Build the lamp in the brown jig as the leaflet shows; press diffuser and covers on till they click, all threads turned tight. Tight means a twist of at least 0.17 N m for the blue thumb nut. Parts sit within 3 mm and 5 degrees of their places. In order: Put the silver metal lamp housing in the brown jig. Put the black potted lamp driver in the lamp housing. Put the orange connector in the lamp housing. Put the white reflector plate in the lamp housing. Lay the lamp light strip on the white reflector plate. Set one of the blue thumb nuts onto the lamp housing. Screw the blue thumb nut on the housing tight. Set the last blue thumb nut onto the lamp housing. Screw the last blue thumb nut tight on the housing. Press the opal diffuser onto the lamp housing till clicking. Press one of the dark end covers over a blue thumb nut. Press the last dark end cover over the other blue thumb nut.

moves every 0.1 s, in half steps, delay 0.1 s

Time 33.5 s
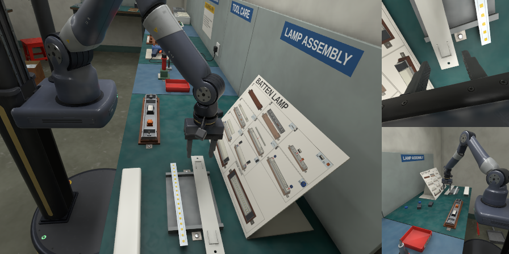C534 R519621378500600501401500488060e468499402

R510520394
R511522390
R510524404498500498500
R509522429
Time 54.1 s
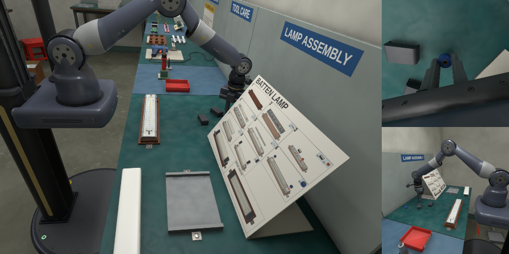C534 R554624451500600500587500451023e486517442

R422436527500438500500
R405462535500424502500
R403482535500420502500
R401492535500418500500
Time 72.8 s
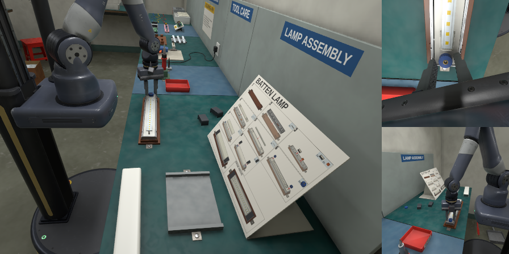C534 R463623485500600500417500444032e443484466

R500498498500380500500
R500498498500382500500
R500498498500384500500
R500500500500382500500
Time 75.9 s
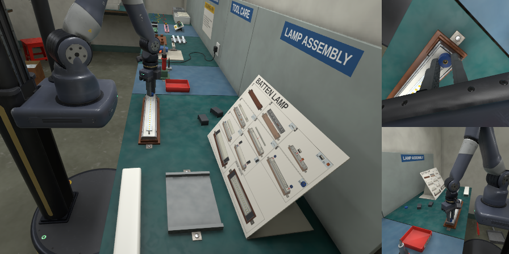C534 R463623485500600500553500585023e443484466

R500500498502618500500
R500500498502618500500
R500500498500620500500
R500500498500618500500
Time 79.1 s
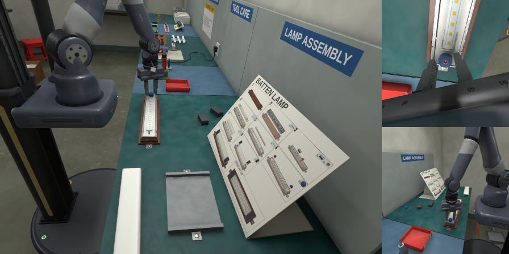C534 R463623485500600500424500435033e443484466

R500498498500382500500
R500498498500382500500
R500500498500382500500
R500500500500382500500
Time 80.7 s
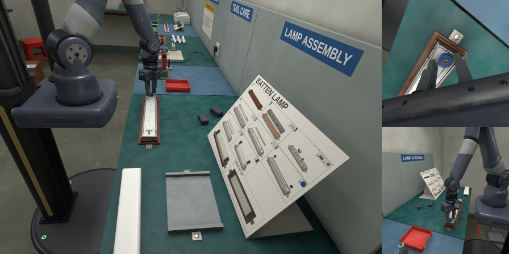C534 R463623485500600500543500590033e443484466

R500498498500414500500
R500498498500448500467
R500500498500474500500
hold
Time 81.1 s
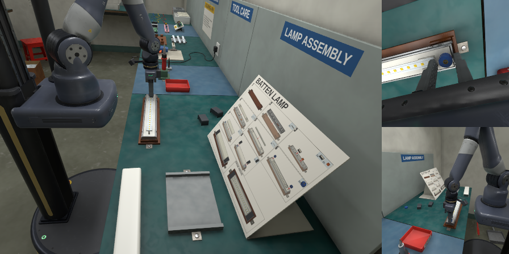C534 R463623485500600500480500598032e443484466

hold
hold
hold
R500500498502550500500
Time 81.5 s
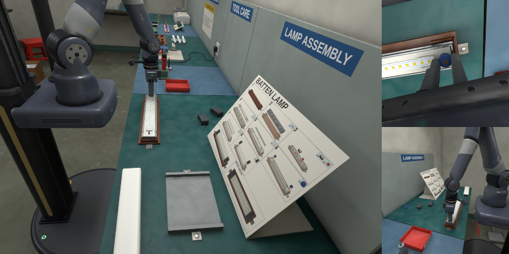C534 R463623485500600500476500597022e443484466

R500500498502598500500
R500500498500616500500
R500500498500618500500
R500500498500618500500
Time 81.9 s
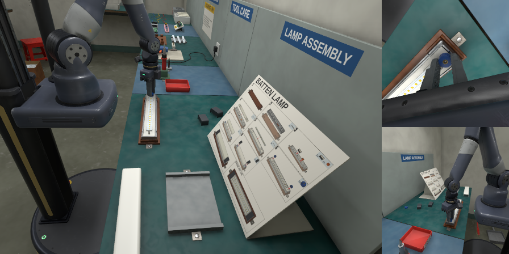C534 R463623485500600500543500590022e443484466

R500500498502620500500
R500500498502620500500
R500500498502618500500
R500498498500618500500
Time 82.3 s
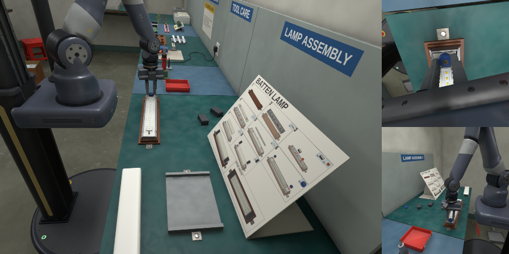C534 R463623485500600500598500522022e443484466

R500498498500616500500
R500498498502620500500
R500498498502618500500
R500498498500618500500
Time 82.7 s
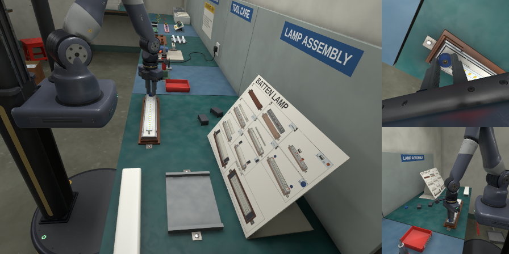C534 R463623485500600500579500439022e443484466

R500498498500620500500
R500498498500620500500
R500498498500620500500
R500498498500618500500
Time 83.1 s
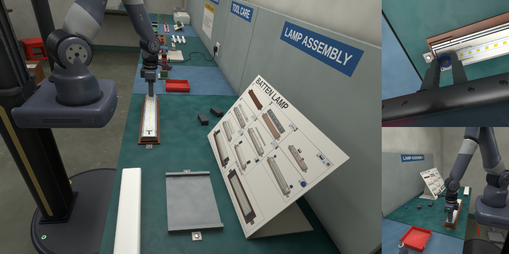C534 R463623485500600500502500400022e444484466

R500498498502618500500
R500498498502618500500
R500498498500620500500
R500498498500620500500
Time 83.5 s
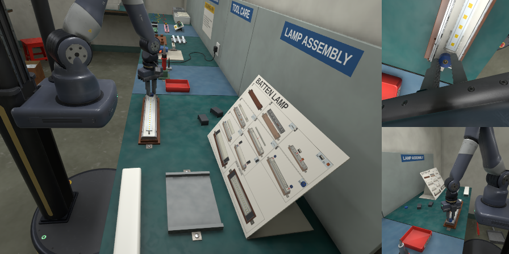C534 R463623485500600500423500436022e444484466

R500498498500616500500
R500498498500604500500
R500498498500584500500
R500498498502550498500
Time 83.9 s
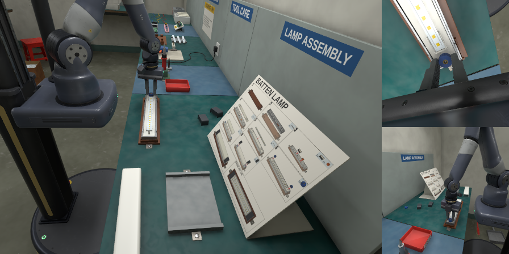C534 R463623485500600499400500510023e444484466

R500500500502520498500
R500500500500504500500
hold
hold
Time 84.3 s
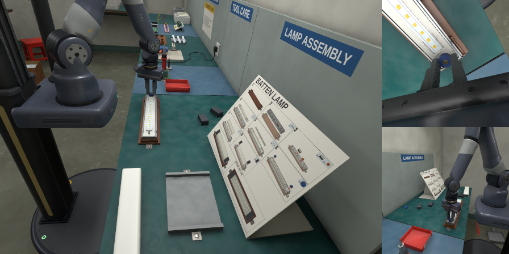C534 R463623485500600500403500525022e443484466

R500500498500538500500
R500500498502570500500
R500500498502554500500
hold
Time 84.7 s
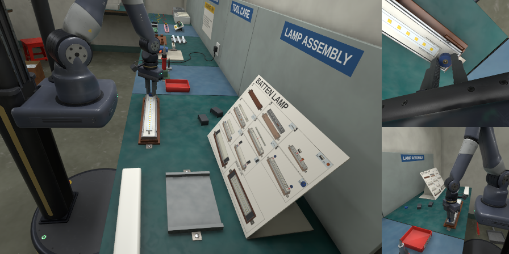C534 R463623485500600500415500552023e443484466

hold
hold
R500498498500502500510
hold
hold
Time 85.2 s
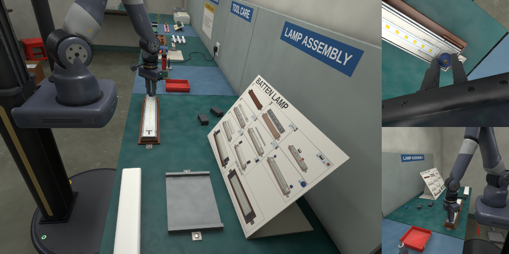C534 R463623485500600500417500556025e443484466

hold
R500486498
R502464498
R524452497500484500500
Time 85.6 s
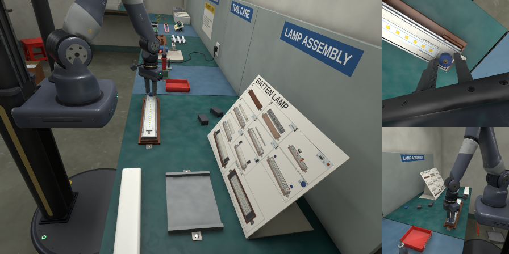C534 R463622485500600500417500556033e443484465

R562456496500456498500
R597468494499436496504
R611482493499426494500
R619490493499420494500
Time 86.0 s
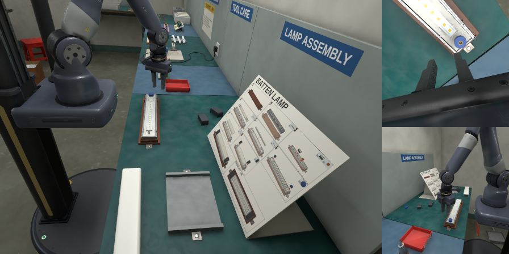C534 R475614484501600500405501531037e442481458

R619496493499420494500
R619498493497418494500
R619498495497418493500
R619498495497418493500
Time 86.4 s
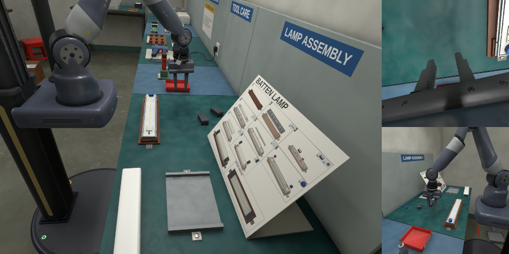C534 R502612483504600501404505471037e454486457

R619498493495418493500
R621498493495418493500
R617498494495420493500
R619500493494418491500
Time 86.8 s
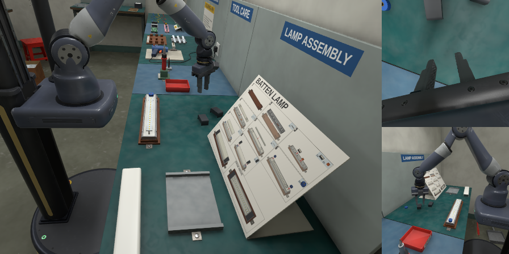C534 R528612482508600502438506422037e466496456

R619502493492418491500
R615506494492420491500
R611514495492424491500
R587524498493440493500
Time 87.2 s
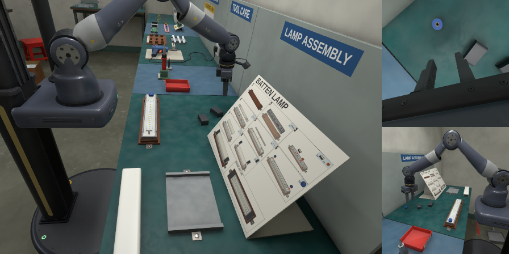C534 R554614481511599503495504400037e479510455

R555532498495462495500
R524526499499480496500
R508512498
hold
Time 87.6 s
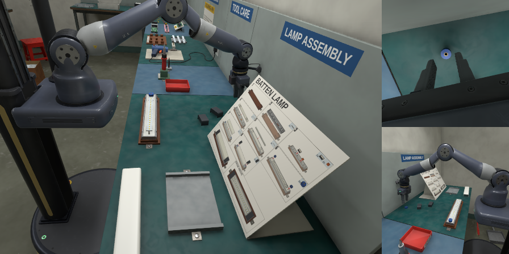C534 R567620481513599504527500404037e487524456

hold
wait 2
R498498500
R498496500
hold
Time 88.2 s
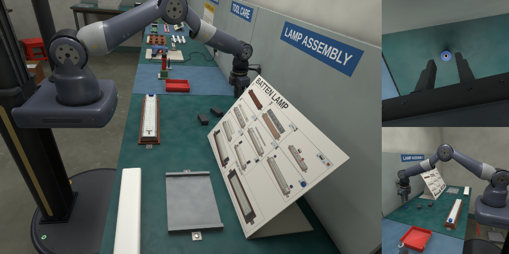C534 R568620481514599504527500404037e487524456

hold
hold
R494530499497500507500
R491560498496500513500
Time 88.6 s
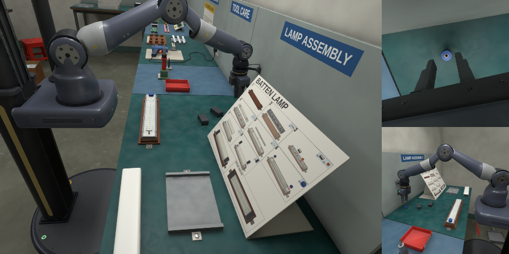C534 R568620481513599504527500404037e487524456

R493564497498500511500
R495546497499500504500
R496522499
hold
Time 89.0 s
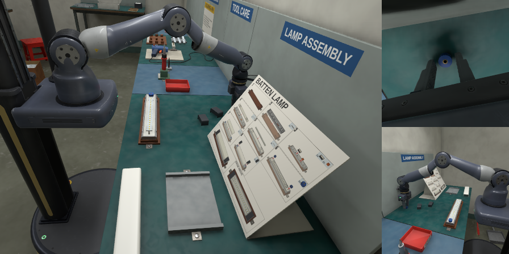C534 R566633481507600502527500404037e490534457

hold
R500498498500500500464
hold
hold
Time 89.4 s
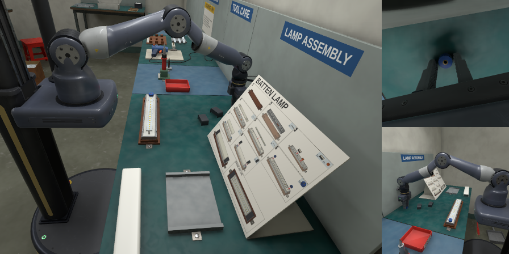C534 R566633481507600502527500404028e490535457

hold
R498494498
R498474498
R495450497500498500500
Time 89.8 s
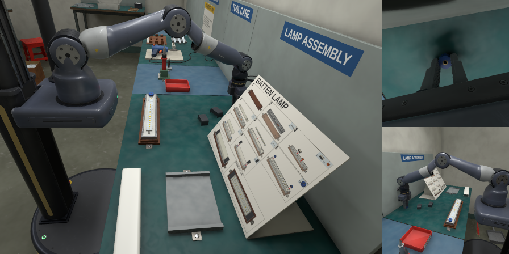C534 R566632481507600502527500404022e490535457

R481424485500488500500
R461410469498476500500
R435426449498458502500
R414450433496442503500
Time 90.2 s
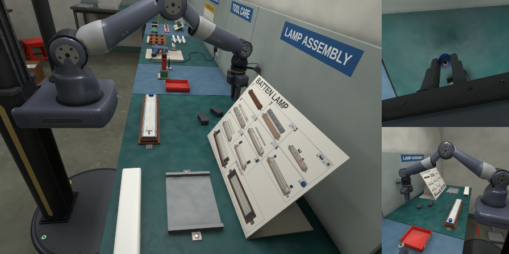C534 R561616476507600502540499408022e486521454

R404472425496436503500
R399488422497434505500
R399498420497432505500
R399500420498430502500
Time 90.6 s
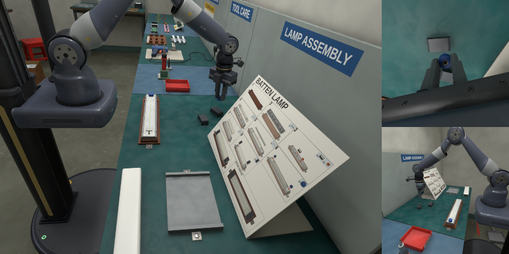C534 R540611460503600503578499437022e474501446

R397500420498430502500
R397500420498432502500
R399500420498430502500
R399498420498430502500
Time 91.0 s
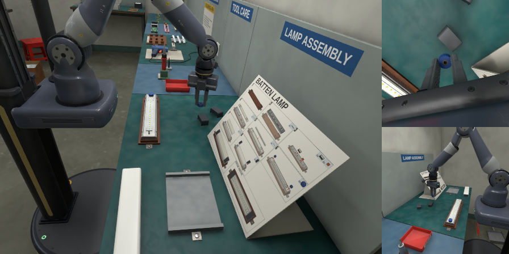C534 R518611443501600503599499485022e464489437

R402498423500432502500
R399500422501432504500
R399502420501430504500
R399504422500432502500
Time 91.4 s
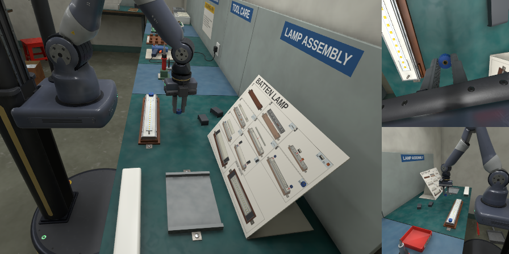C534 R496611426498600504593501536022e453481428

R404510425502436502500
R413518431502440502500
R442526452500456502500
R466530472500474500500
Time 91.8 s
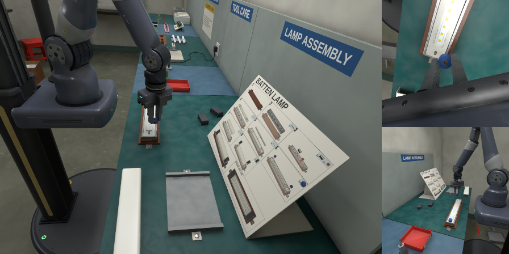C534 R476614411495600505568500573022e445478420

R485520487500488500500
hold
hold
R500500500
R500502500
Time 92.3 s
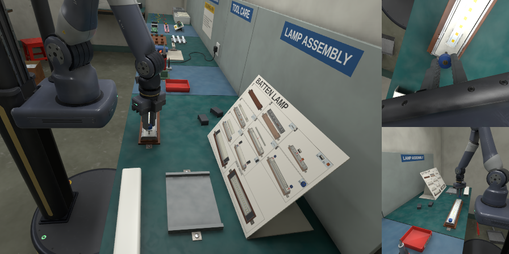C534 R473617409495600504562500579022e447480416

R498512502
R499520504
R498522502
R500518500
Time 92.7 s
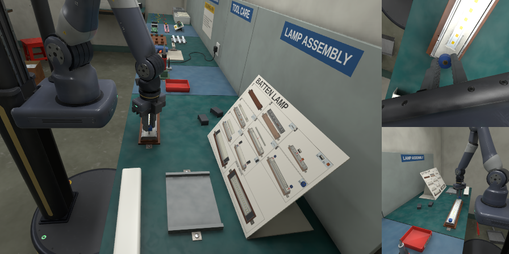C534 R473620409495600504562500579022e450481416

R500512500
hold
hold
hold
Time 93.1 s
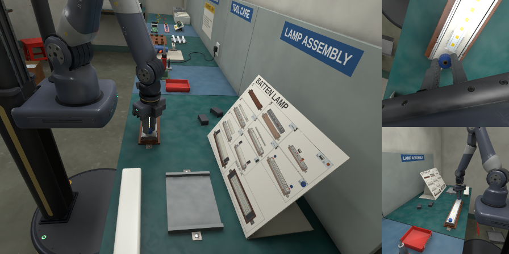C534 R473622409495600504562500579022e453483415

hold
hold
R500500500
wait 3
R500504500
R500506500500500500510
hold
hold
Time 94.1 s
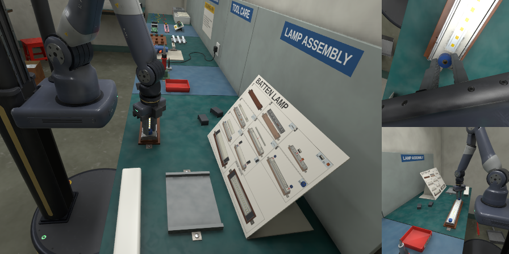C534 R474623409495600504562500579029e454483415

hold
hold
R500500500497496496500
R500500500495490495500
R498500500495488493500
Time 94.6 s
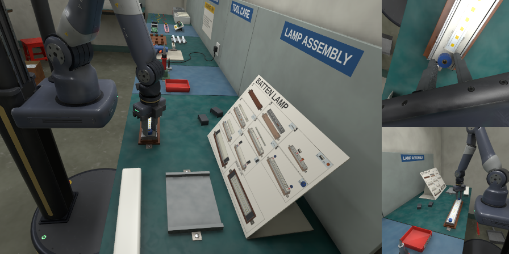C534 R474623409496600503560500580032e454483415

R498500500497490493500
R500500500497492494500
hold
R498500500500500500500
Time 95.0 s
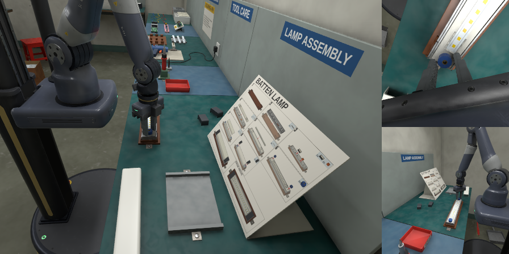C534 R474623409501600500554500584032e453483416

R498500500500502500468
hold
hold
hold
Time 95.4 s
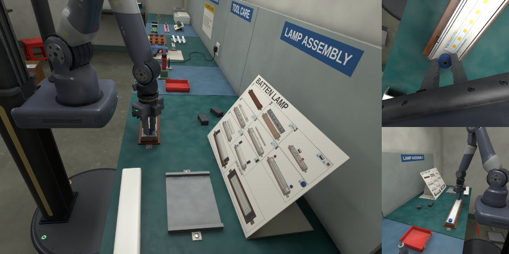C534 R474624410501600500555500584023e453483416

R500498498
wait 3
R498500500
R498502500500508500500
R498504500500548500500
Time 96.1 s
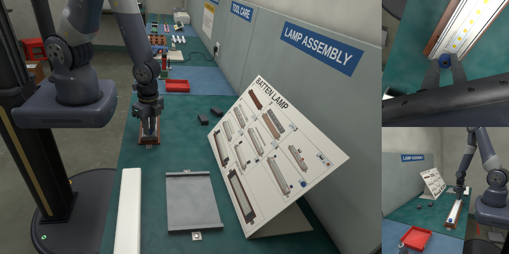C534 R474624409501600500555500583022e453483416

R500504500502594500500
R500504500502616500500
R500502500502620500500
R500502500502618500500
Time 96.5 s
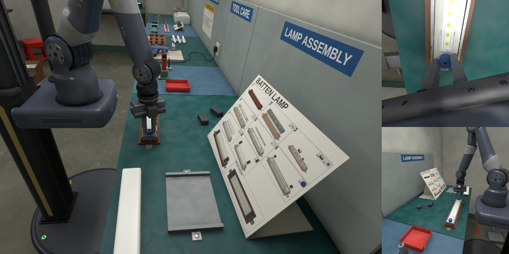C534 R474624409500600500592500540022e453483416

R500502500502620500500
R500502500502620500500
R500502500500620500500
R500502500500618500500
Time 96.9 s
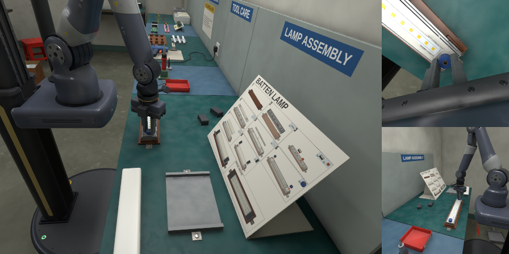C534 R473624409500600500589500454022e453483416

R500502500502618498500
R500502500502622498500
R500502500500622500500
R500502500500618500500
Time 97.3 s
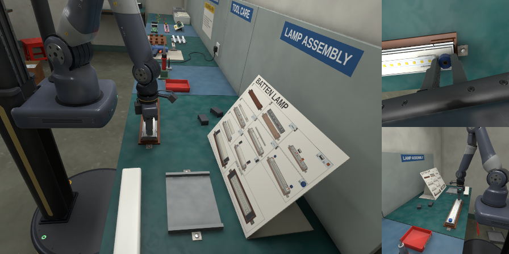C534 R473624409500600500519500402022e453483416

R500502498500620500500
R500502498502620500500
R500502498500622498500
R500502498500622500500
